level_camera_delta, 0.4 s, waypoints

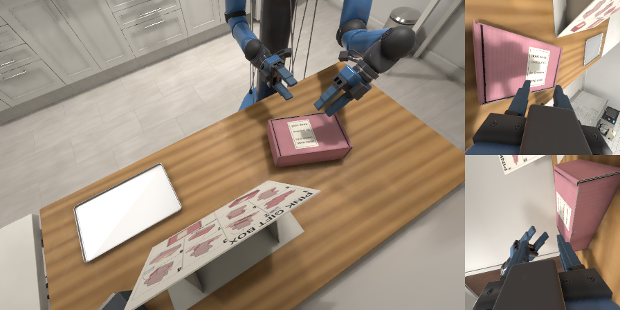R 159 536 543, 50 7 -87, -1 100 7, 56. L 252 526 447, -61 75 -25, -77 -64 -5, 47. Base. Camera 692, -6 87 48, 100 6 0

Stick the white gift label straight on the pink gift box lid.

R500501499500500500500 L523481497500500500501 B500500500
